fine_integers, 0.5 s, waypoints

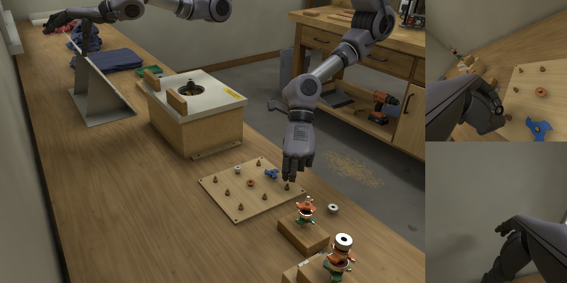R 680 -174 1189, 58 -12 -80, 67 -50 56, 96, tips 15 -12 123, 26 105 124, 5 106 125, -16 106 122, -40 102 103. L 278 383 907, 0 0 -100, -68 -73 0, 18, tips 15 -28 124, 22 -63 125, 5 -60 126, -12 -41 58, -27 -39 53. Base. Camera 795 921 1463, -40 -75 -53, -87 49 -3
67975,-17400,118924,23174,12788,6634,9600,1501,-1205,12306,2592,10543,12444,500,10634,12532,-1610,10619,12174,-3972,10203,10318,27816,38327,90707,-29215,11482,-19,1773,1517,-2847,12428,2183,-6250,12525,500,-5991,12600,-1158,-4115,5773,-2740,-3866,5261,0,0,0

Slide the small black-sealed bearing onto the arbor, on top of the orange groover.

67994,-17359,118934,23176,12784,6636,9600,1499,-1201,12307,2592,10539,12445,500,10631,12533,-1610,10615,12175,-3972,10200,10320,30831,44296,98622,-27587,15125,16,316,1630,-4537,11943,2083,-5360,12260,500,-5139,12255,-1161,-4233,5589,-2743,-3979,5117,-1,-3,0
